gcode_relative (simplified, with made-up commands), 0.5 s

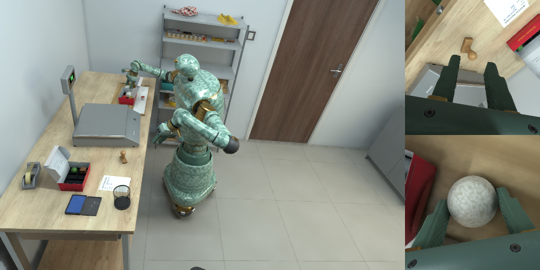R 397 -592 34, 34 6 -94, 19 -98 1, 59. L 432 358 233, 51 -21 -83, 85 22 47, 31. Base. Camera 787 1422 1157, -40 -69 -60, -90 40 15

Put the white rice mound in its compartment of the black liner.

T1 G91 G1 X1.5 Y13.1 Z57.8 A-1.4 B0.6 C1.0 S57.8
